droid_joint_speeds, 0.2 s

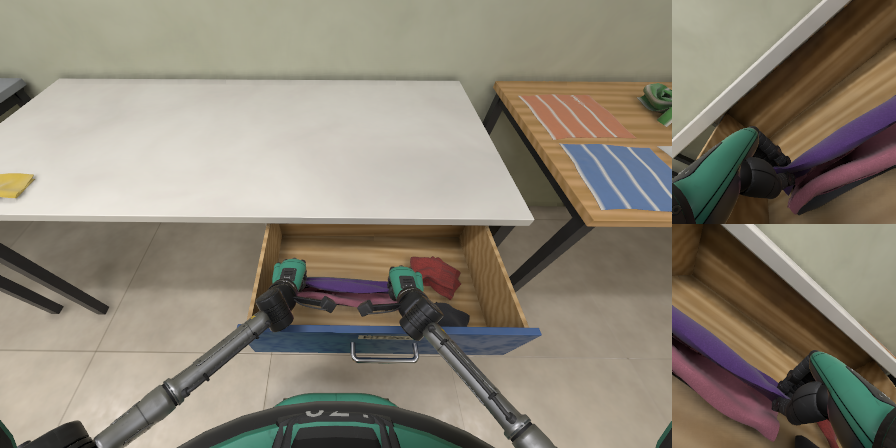R joints -6 19 -28 93 -25 -40 52, 419 -150 667, 17 -1 -99, 98 -5 17, 0, tips 16 35 126, 21 51 126, 3 50 127, -12 47 122, -28 49 110. L joints 6 21 -43 86 -27 -41 63, 443 96 665, 21 -1 -98, -98 5 -21, 0, tips 15 -38 125, 22 -52 126, 1 -51 127, -12 -47 122, -28 -49 109. Torso joints 310. Base. Head 0 49. Camera 104 0 1359, 61 0 -79, 0 -100 0

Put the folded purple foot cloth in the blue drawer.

[-0.01, 0.03, -0.01, 0.07, 0.07, -0.07, -0.04, 1.00, -0.017, -0.082, 0.059, 0.009, 0.068, 0.036, -0.004, 0.057, 0.020, -0.005, 0.045, 0.005, -0.005, 0.030, 0.005, 0.02, 0.03, -0.02, 0.06, 0.16, -0.08, -0.10, 1.00, -0.012, 0.080, 0.056, 0.010, -0.062, 0.034, -0.006, -0.052, 0.017, -0.005, -0.045, 0.005, -0.010, -0.035, 0.005, 0.000, 0.000, 0.000, 0.00, 0.00, 0.00]
